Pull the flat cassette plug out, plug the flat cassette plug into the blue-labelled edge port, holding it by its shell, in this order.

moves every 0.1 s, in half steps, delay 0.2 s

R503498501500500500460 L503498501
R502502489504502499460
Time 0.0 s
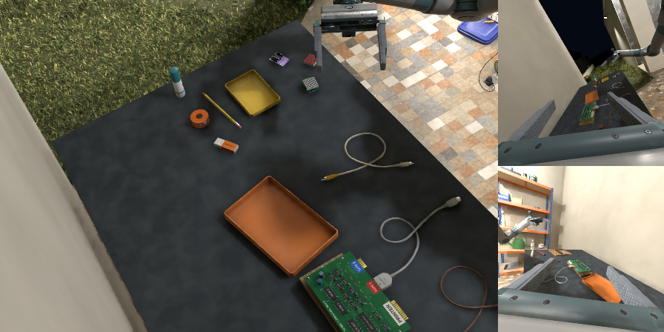C553 R525772513495507400400499505128e607797589 L614751343423507564561537570128e713803343

R504508471509506495460
R506516442515512490462
R509524415522520485500
R510528398528524483500
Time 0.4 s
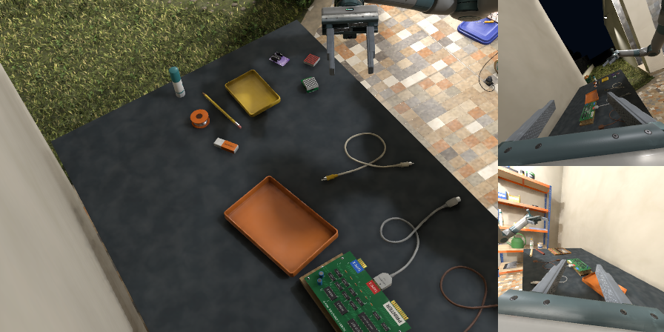C553 R525773510493510401400501507059e608797589 L614751343423507564561537570128e713803343

R510530391532526482500e485484506
R512530391532526482500e469480497
R512530391532526482500e455482483
R513530393532526482500e444486466
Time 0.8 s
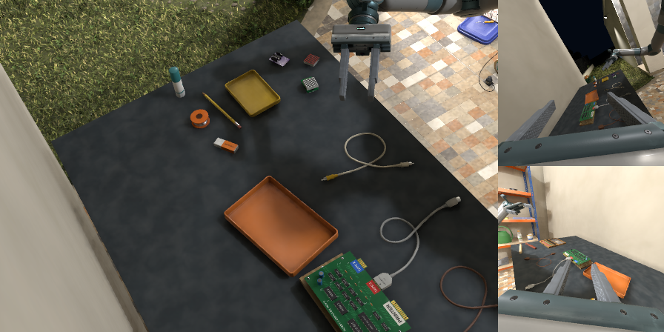C553 R526779493482528406403509521050e608795591 L614751343423507564561537570128e713803343

R513530393531526480500e433492442
R513532394531526480500e426498419
R513530394532526482500e422504397
R513530394532526482500
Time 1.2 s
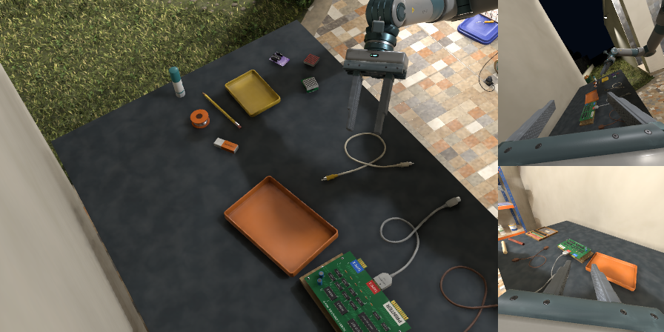C553 R528785474473547416408514537050e599793586 L614751343423507564561537570128e713803343

R514530396532526482500
R514532396533526481500
R515534398533526481500
R515534398533526479500
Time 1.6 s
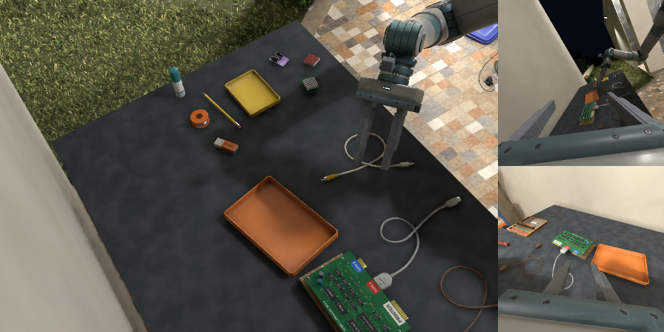C553 R530791456468565431417516553050e587794567 L614751343423507564561537570128e713803343

R517536399531526480500
R517538399532524482500e452464351
R518540401532524482500e448438368
R517544404532524482500e442414381
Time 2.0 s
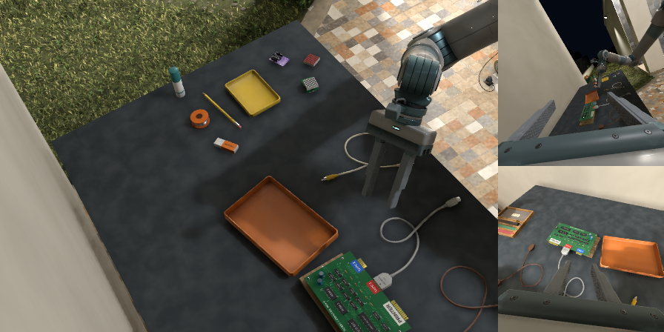C553 R532797438468580450428514568050e576792541 L614751343423507564561537570128e713803343

R517548408532526482500e445402384
R512550418530524482500e463418386
R509548433526520484500e487444392
R507542450518516487500e502470409
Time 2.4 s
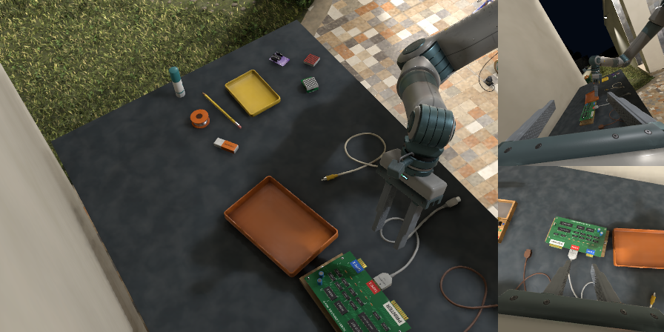C553 R535805420471591471440506580050e567780519 L614752343423507564561537570128e713803343

R507534467514512491500e504478437
R504524481509508495500e500480461
R501516491505504496500e496480478
R500508496e496484489
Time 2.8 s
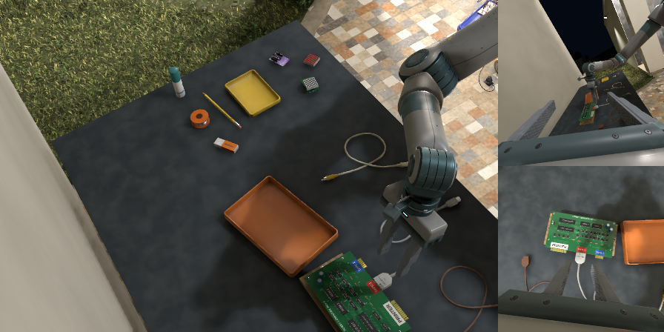C553 R536813412477596485449501586050e566772503 L614752343423507564561537570128e713803343

hold
R503500501500500500500
hold
hold
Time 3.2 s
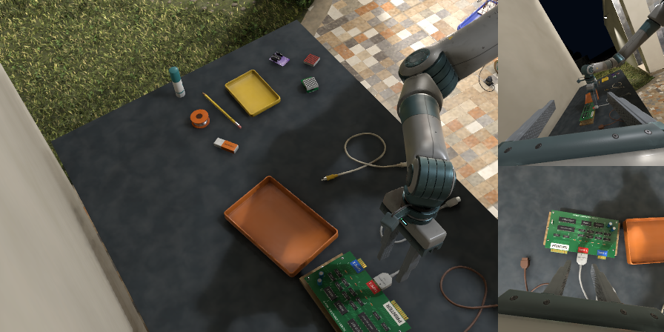C553 R536815410478597487450500586050e565769501 L614751343423507564561537570128e713803343

hold
hold
R501496504
R502496506
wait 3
R496512501
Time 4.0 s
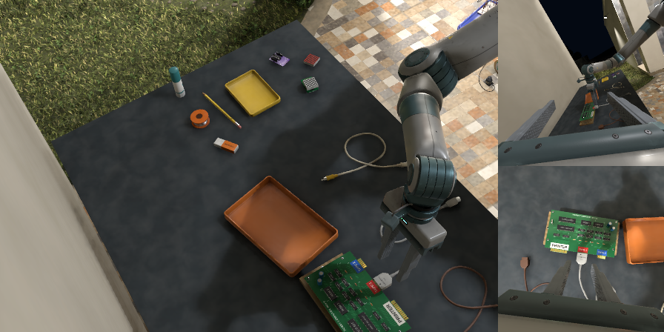C553 R536814411478597487450500586050e565769501 L614751343423507564561537570128e713803343

R493528498
R489546498
R488552496
R489548498
R492538497
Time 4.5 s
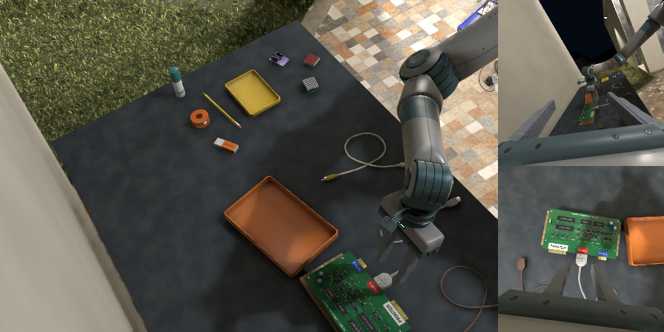C553 R535819410478597487450500586050e565771501 L614751343423507564561537570128e713803343

R495524498
R497514499
R498506501
R501502502498502501500
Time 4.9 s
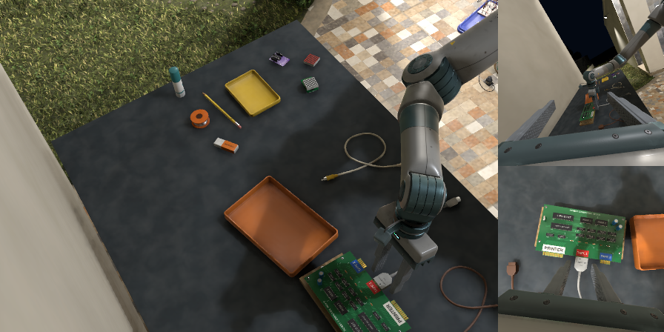C553 R533826410478597487450500586050e567773500 L614751343423507564561537570128e713803343

hold
hold
hold
R501498502500500500460
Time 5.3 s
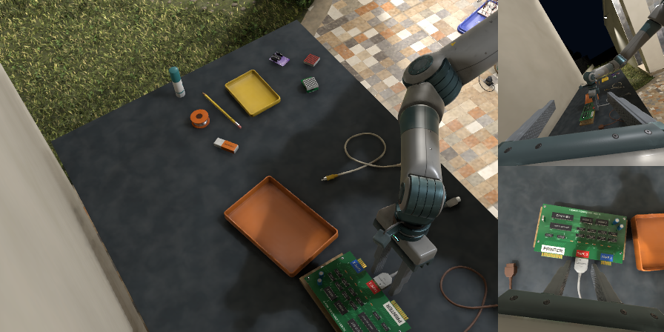C553 R533827409478597487450500587050e567774500 L614751343423507564561537570128e713803343

R501498502500500500460
R500498504500500500470
hold
hold
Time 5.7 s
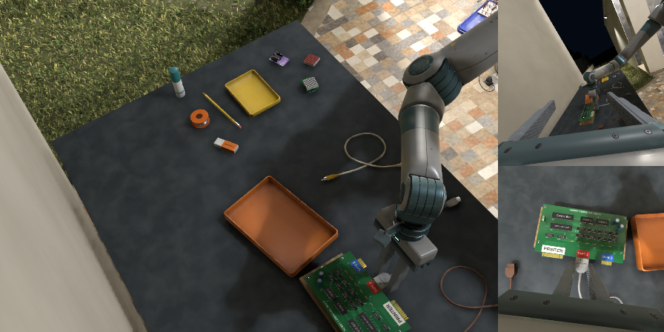C553 R533827409478597487450500587029e567774500 L614751343423507564561537570128e713803343

hold
R504498505
R507498508
R512498510
R518496514
R523496517502500499500
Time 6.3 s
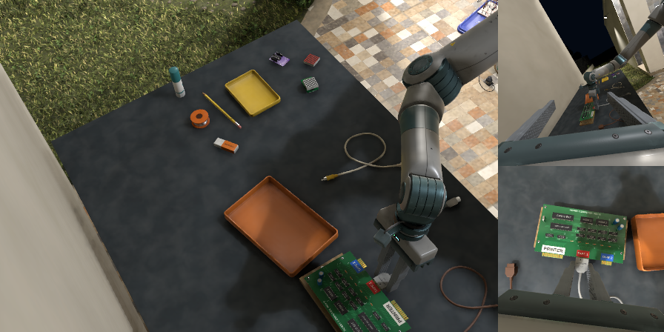C553 R533827409477596486450500587029e567774501 L614752343423507564561537570128e713803343

R523496517
R515498511
R507500506
hold
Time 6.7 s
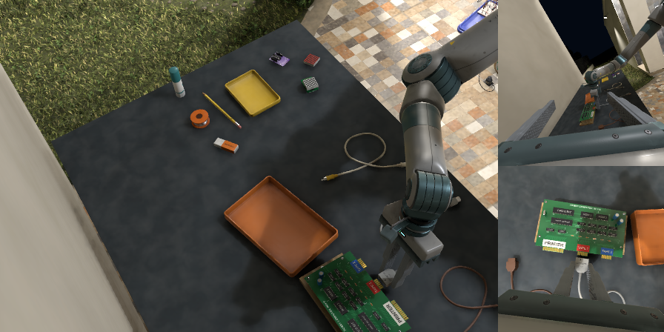C553 R536827411477596487450500587029e567775503 L614751343423507564561537570128e713803343

hold
hold
hold
R495496515
R487498528
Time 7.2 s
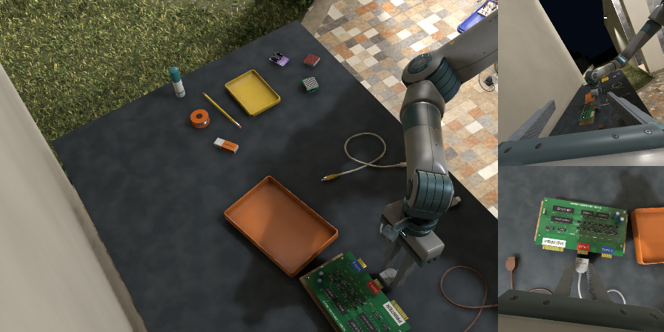C553 R536827412477597487450500587029e567775503 L614751343423507564561537570128e713803343

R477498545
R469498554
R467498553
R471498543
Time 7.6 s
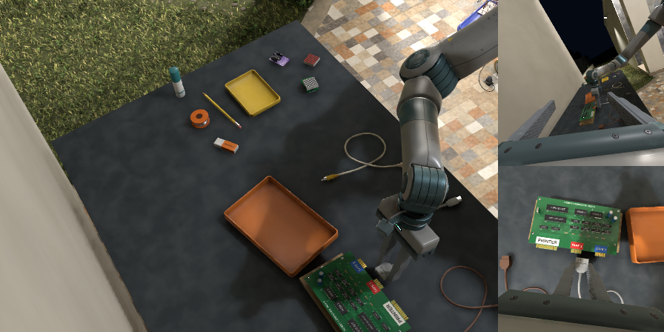C553 R534827416477597487450500587029e566775506 L614751343423507564561537570128e713803343

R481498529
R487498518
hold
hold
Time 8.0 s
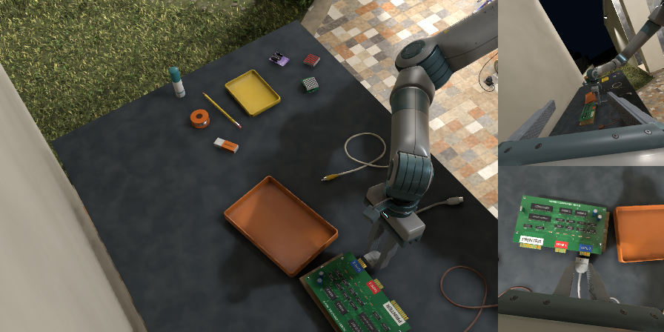C553 R529827423477597487450500587029e565775513 L614751343423507564561537570128e713803343

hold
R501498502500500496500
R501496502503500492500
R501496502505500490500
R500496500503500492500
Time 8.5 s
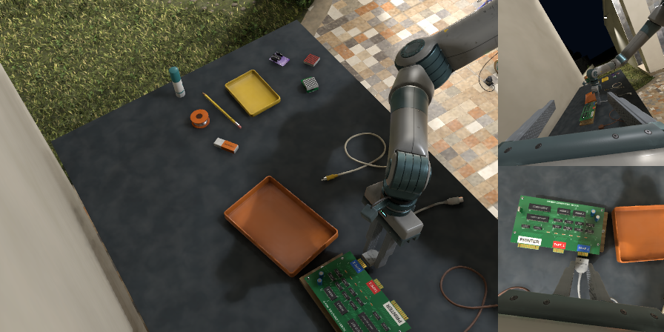C553 R528827423478597487450500587029e565774514 L614751343423507564561537570128e713803343

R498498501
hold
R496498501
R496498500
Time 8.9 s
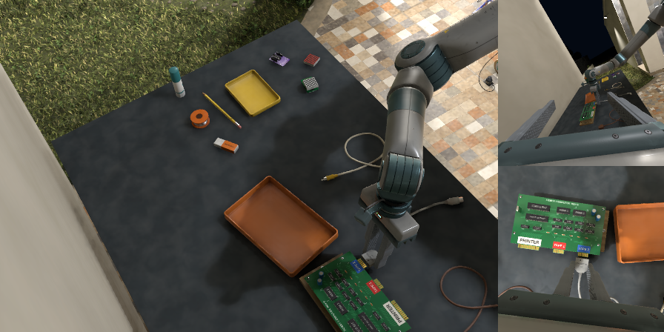C553 R528827423483598489450501587029e564773511 L614752343423507564561537570128e713803343

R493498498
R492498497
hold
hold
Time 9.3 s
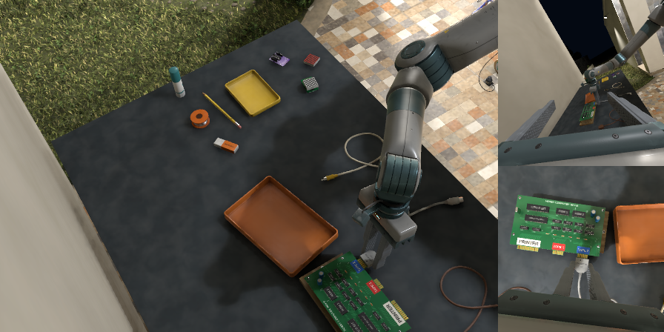C553 R527827423483598489450501587029e564773510 L614751343423507564561537570128e713803343

hold
R493496498501502497500
R490496495504502494500
R487496494504500494500
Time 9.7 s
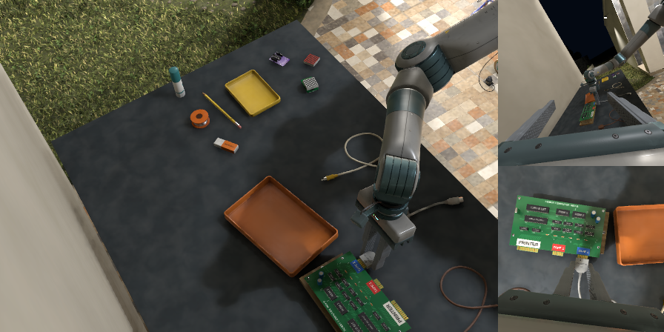C553 R527827423484598490450501587029e564772510 L614751343423507564561537570128e713803343

R485496493501500497500
R483498494
R483498494
R488498496
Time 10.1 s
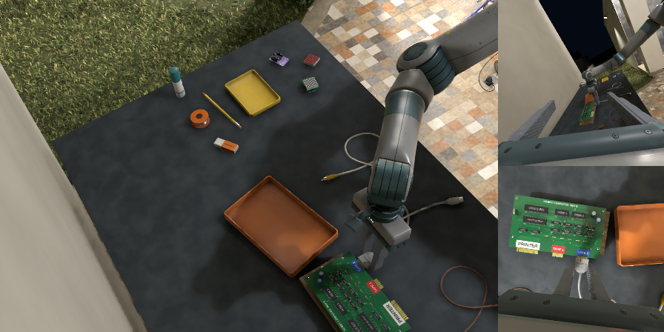C553 R526827422488599493451501587029e564770506 L614751343423507564561537570128e713803343

hold
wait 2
R493498498
R498498501
R501498502
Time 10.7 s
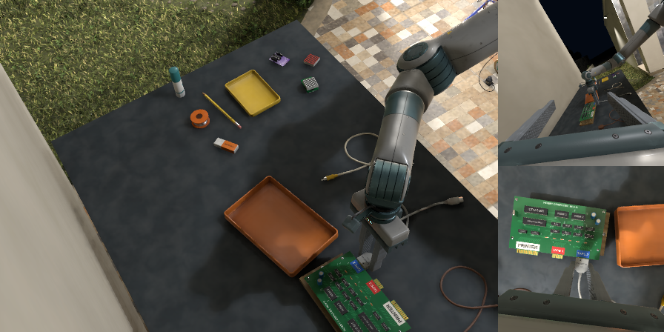C553 R526827422489599493451501587029e564770505 L614751343423507564561537570128e713803343

R503498503499500503500
hold
hold
hold
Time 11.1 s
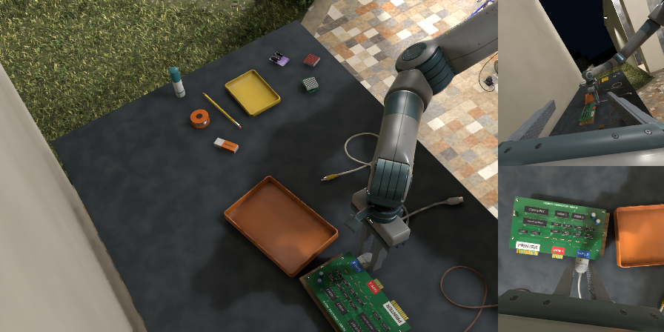C553 R526827422487599492451501587029e564770507 L614752343423507564561537570128e713803343

hold
hold
R506498504
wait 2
R507496506
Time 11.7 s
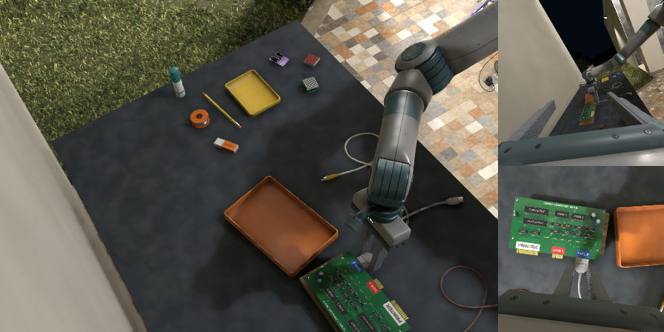C553 R526827422487599492451501587029e564771507 L614752343423507564561537570128e713803343

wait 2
R507496506500500500521
hold
R503496503500500500500
hold
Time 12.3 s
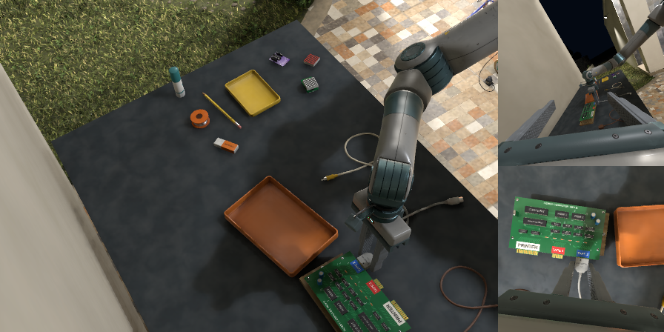C553 R526827422487599492451501587046e564771507 L614752343423507564561537570128e713803343

R500500500
hold
hold
hold
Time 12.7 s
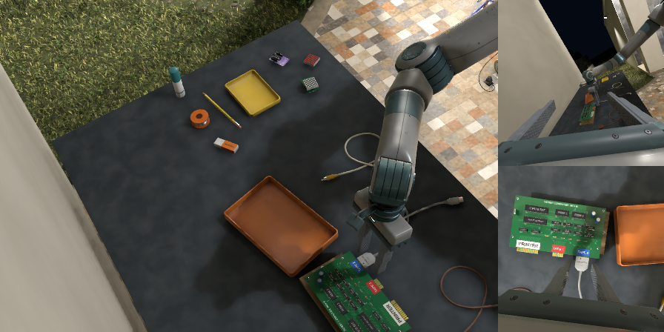C553 R527827422487599492451500587050e564771507 L614752343423507564561537570128e713803343

hold
hold
R499498503
R498498501
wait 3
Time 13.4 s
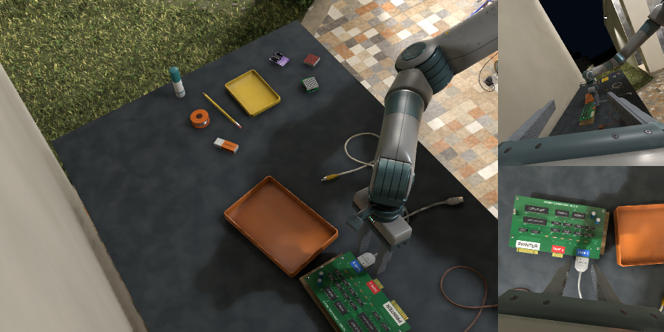C553 R526827422487599492451500587050e564771507 L614751343423507564561537570128e713803343

R504480505
R507460506
R507426508
R510404509e484464497
